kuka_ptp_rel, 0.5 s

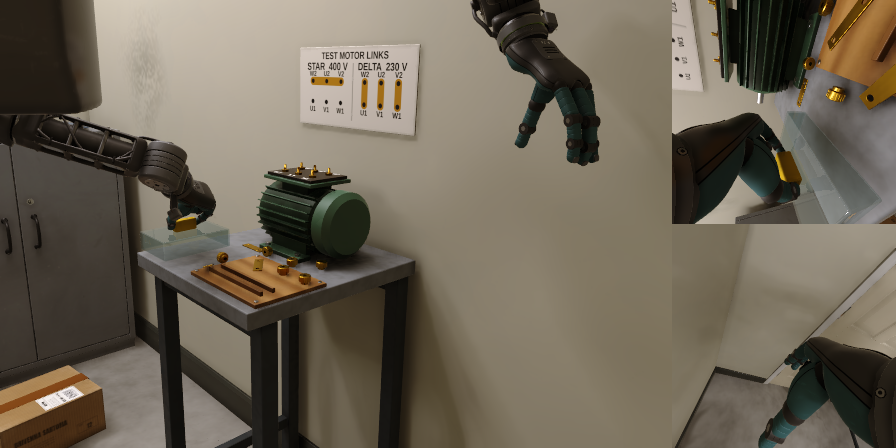R joints 106 -6 -127 50 -76 100 -40, 629 -67 286, 3 3 -100, -7 -100 -3, 96, tips 15 -12 123, 21 106 124, 4 106 125, -13 107 122. L joints -50 50 14 121 -15 -66 38, 292 584 58, -18 69 -70, -97 -25 0, 29, tips 15 -16 124, 15 -75 125, 6 -45 63, -11 -42 56. Torso joints 367. Base. Camera 31 -580 370, 46 85 -26, 88 -47 2

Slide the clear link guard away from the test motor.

L: PTP_REL {A1 1.01, A2 -0.36, A3 -1.38, A4 -1.19, A5 -0.93, A6 0.54, A7 0.47}
L: GRIP(13.5)
L: SET_thumb({thumb_x -1.7, thumb_y -0.5, thumb_z -0.4})
L: SET_ring({ring_x -0.5, ring_y -1.4, ring_z -0.2})
